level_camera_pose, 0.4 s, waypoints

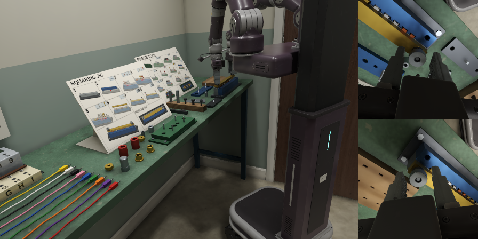R 316 352 1637, 0 100 -1, 32 -1 -95, 42. L 186 351 1420, 1 100 -1, -2 -1 -100, 42. Base. Camera 1263, -3 37 93, 100 8 0
R579588659500600499532499405042 L547588605501600499498499400042 B500500500

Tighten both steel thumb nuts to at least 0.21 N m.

R579584659500600499532499405042 L547583605501600499497499400042
